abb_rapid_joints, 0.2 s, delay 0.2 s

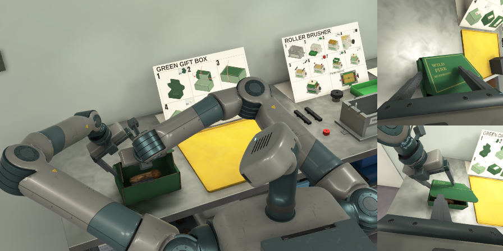R joints 115 -18 -89 94 -110 94 105, 524 269 1053, 70 8 -71, 11 -99 0, 0. L joints -46 129 41 102 -50 48 37, 638 285 972, 24 -43 -87, 10 -88 47, 119. Torso joints 583. Base. Camera -633 371 1947, 81 -20 -56, -26 -96 -5
T_ROB_R: MoveAbsJ [115.4,-17.6,-88.7,94.1,-109.9,93.7,105.5], vmax, fine, tool0;
T_ROB_R: g_MoveTo 0.0;
T_ROB_L: MoveAbsJ [-46.1,128.5,41.0,101.7,-49.9,48.3,36.5], vmax, fine, tool0;
T_ROB_L: g_MoveTo 119.1;
Set_torso [583.2];
Set_base [0.0,0.0,0.0];

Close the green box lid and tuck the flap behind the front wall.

T_ROB_R: MoveAbsJ [111.4,-18.4,-93.1,95.6,-113.6,92.0,108.7], vmax, fine, tool0;
T_ROB_R: g_MoveTo 3.5;
T_ROB_L: MoveAbsJ [-47.2,127.8,41.3,101.6,-49.1,47.9,35.7], vmax, fine, tool0;
T_ROB_L: g_MoveTo 119.9;
Set_torso [582.4];
Set_base [0.3,-0.2,0.0];
